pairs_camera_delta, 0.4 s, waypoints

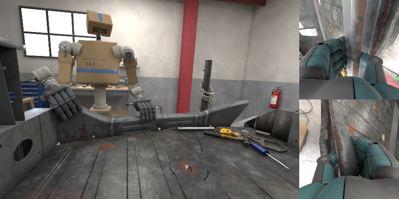R -419 68 752, 62 78 -8, 37 -38 -85, 1, tips 0 -16 178, 43 10 184, 14 10 184, -14 10 184, -43 10 184. L -12 128 952, 34 71 -62, -24 70 67, 6, tips 0 20 178, 43 -12 182, 14 -12 182, -14 -12 182, -43 -12 182. Camera 1217, 4 -98 -18

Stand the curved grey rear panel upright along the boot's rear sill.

R: position x=+0 y=+2 z=-2 rotation rx=+0.1 ry=+0.1 rz=-0.3 grip=-1 thumb thumb_x=+0 thumb_y=+22 thumb_z=-10 index index_x=+0 index_y=-13 index_z=-5 middle middle_x=+0 middle_y=-13 middle_z=-5 ring ring_x=+0 ring_y=-12 ring_z=-5 little little_x=+0 little_y=-12 little_z=-5 | L: position x=+0 y=-2 z=+0 rotation rx=+0.8 ry=-1.1 rz=+0.7 grip=-6 thumb thumb_x=+0 thumb_y=-20 thumb_z=-8 index index_x=+0 index_y=+9 index_z=-4 middle middle_x=+0 middle_y=+10 middle_z=-4 ring ring_x=+0 ring_y=+10 ring_z=-4 little little_x=+0 little_y=+10 little_z=-4
